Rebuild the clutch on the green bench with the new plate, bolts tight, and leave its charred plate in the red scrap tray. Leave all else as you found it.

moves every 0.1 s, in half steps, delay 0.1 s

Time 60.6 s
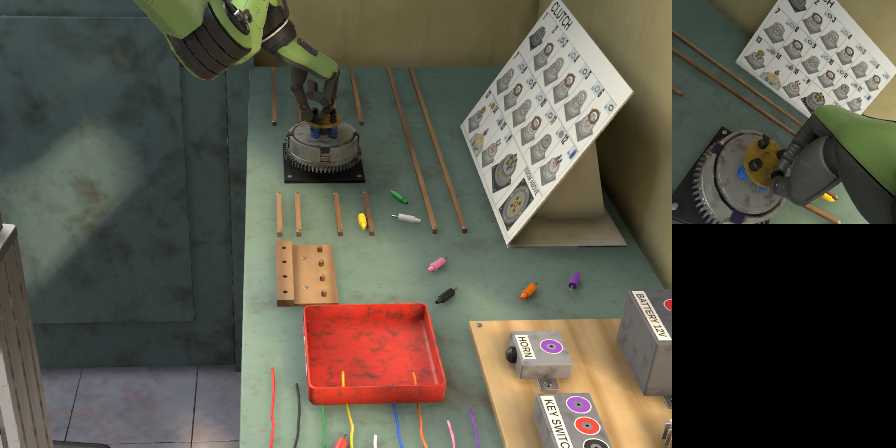C531 R495671629505599486599497517000t516535624i516557624m506544564r490542557e461611558

R495502503475392488500m500501499r500501499
R494502502479392483500t502515495i502489496
R493504500481390479500t502515495
R493504497486390476500t502516495i502488496
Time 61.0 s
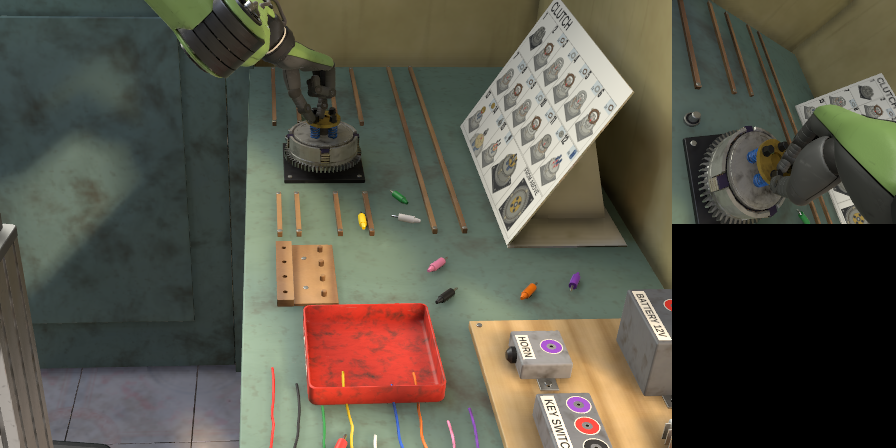C531 R494671630526595482566496575000t516536624i516557624m506545563r490543556e465606549

R492504496490392475500
R494504495494400477500t501515495
R497504495498410480500t501513496i502489496
R497504495499432484500t501511497i501491497
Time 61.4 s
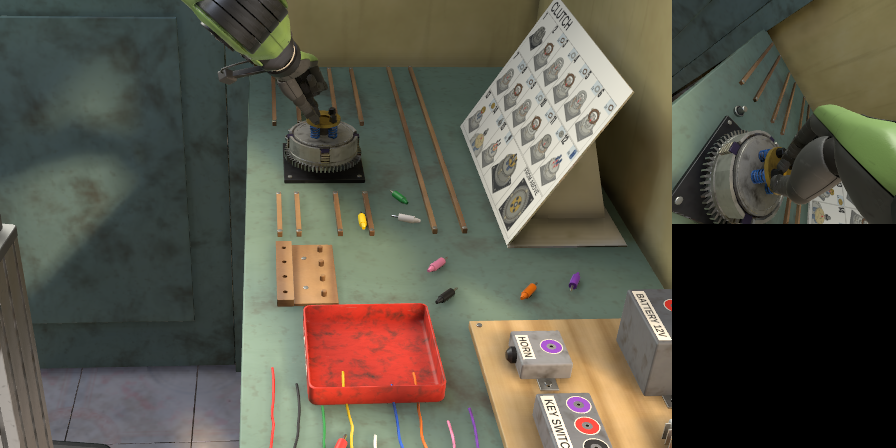C531 R494672629548587504497497600000t516537624i516557625m506545563r490543556e473594540

R499502496501454487500t501509497i501493498
R499502498501476494500t501508497i501494498
Rt501507498i501495499
Rt500506498i500496498
